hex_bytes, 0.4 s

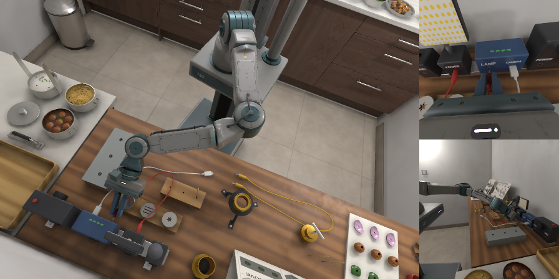R -182 822 160, -27 57 -77, -94 1 33, 11. Base. Camera 881, 12 88 47, 99 -14 0

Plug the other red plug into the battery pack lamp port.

84E7FF861800800800F34800800800
